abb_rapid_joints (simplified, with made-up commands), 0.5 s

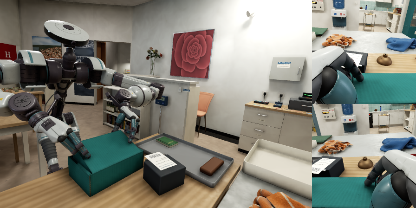R joints 108 70 -90 125 35 -38 101, 708 -184 934, 22 58 -79, 97 -18 14, 48, tips 20 12 153, 22 106 155, 9 55 88. L joints 103 48 -85 126 23 -61 114, 707 -3 931, 24 -57 -79, -97 -20 -15, 51, tips 21 -9 153, 22 -107 155, 9 -54 88. Torso joints 386. Camera 1271 -435 1238, -64 74 -20, 74 67 7
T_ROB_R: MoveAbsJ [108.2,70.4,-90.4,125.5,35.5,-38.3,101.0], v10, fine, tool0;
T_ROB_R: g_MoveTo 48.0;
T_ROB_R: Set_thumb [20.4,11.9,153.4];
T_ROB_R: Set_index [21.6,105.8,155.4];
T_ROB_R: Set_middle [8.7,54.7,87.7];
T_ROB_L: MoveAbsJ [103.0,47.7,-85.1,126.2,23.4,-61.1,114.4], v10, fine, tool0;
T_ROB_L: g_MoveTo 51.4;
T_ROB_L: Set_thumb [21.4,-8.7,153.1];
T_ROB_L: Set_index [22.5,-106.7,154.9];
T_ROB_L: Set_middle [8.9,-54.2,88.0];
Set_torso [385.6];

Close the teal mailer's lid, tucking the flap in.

T_ROB_R: MoveAbsJ [115.9,67.7,-93.1,121.6,63.0,-47.1,84.7], v80, fine, tool0;
T_ROB_R: g_MoveTo 37.7;
T_ROB_R: Set_thumb [22.0,17.4,153.4];
T_ROB_R: Set_index [21.8,99.5,154.6];
T_ROB_R: Set_middle [8.7,54.7,82.5];
T_ROB_L: MoveAbsJ [109.2,46.4,-86.1,122.4,47.1,-62.9,106.2], v50, fine, tool0;
T_ROB_L: g_MoveTo 36.9;
T_ROB_L: Set_thumb [21.3,-19.3,153.1];
T_ROB_L: Set_index [22.1,-96.1,154.9];
T_ROB_L: Set_middle [8.9,-54.3,82.4];
Set_torso [384.0];
